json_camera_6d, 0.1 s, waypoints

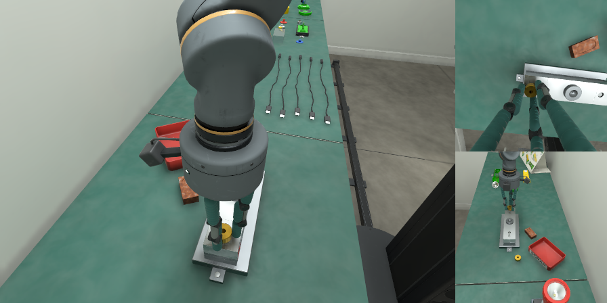R -7 129 424, -2 75 66, -60 -54 60, 28. Camera 462, 2 -75 -66
{"arm": {"position": [-0.007, 0.129, 0.424], "rotation": [-0.803, 0.381, -0.458, -0.596, -0.536, 0.598], "gripper": 0.028}}

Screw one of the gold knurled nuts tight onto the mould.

{"arm": {"position": [-0.007, 0.129, 0.424], "rotation": [-0.668, 0.487, -0.563, -0.744, -0.452, 0.492], "gripper": 0.038}}
